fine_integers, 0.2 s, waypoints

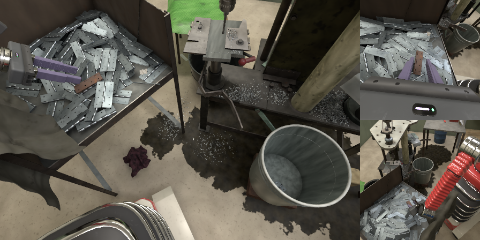R 658 -136 661, -2 -68 -73, -100 -3 6, 41. Camera 104 -286 1147, 44 -15 -89, -44 -89 -7
65779,-13626,66072,18194,-17216,6576,4111

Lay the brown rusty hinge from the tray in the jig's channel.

66103,-13453,66036,18231,-17225,6632,4111
